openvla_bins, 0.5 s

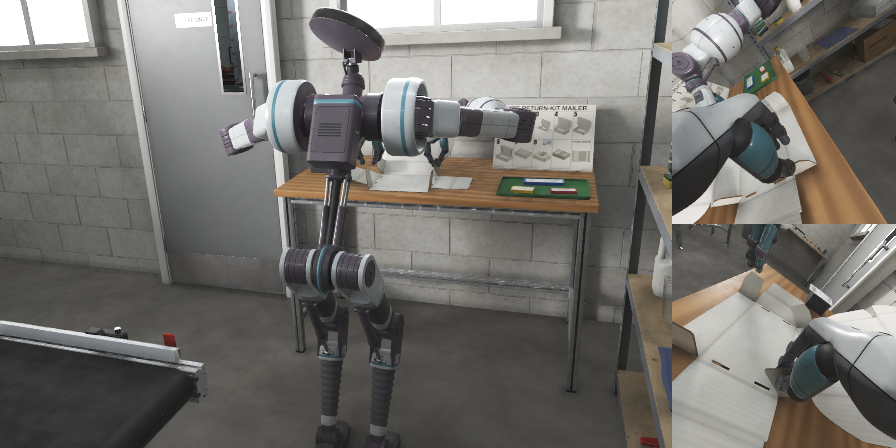R 430 -266 2615, 2 94 34, -94 -10 32, 0, tips 22 47 152, 31 64 154, 6 64 154. L 134 -265 2514, 9 95 31, -94 -1 33, 28, tips 21 -34 154, 30 -82 155, 6 -82 154. Base. Camera 1519, -5 -94 -33

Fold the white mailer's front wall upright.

128 128 128 128 128 128 0 128 128 128 128 128 128 128 128 128 124 148 135 128 130 129 39 128 122 128 128 132 128 128 131 128 128 128 128
